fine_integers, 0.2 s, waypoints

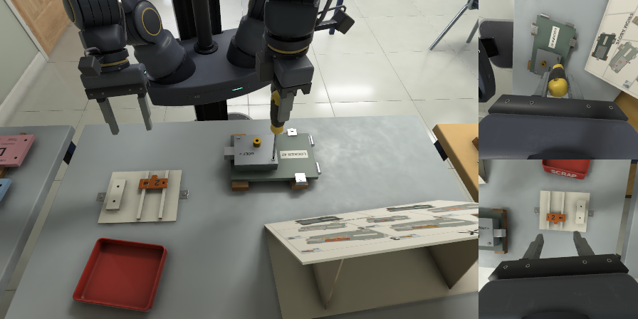R 430 -246 162, 38 -4 -93, -12 -99 0, 60. L 536 45 231, 0 2 -100, 100 -6 0, 33. Base. Camera 870 -126 582, -56 15 -82, 28 96 -2
42983,-24576,16216,30545,-1764,6004,6036,53594,4517,23122,-22702,-21478,-275,3318,0,0,0

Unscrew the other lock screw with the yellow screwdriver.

43000,-24571,16223,30543,-1764,6006,6036,53767,4490,22852,-15991,-26791,-186,2356,11,-19,-3
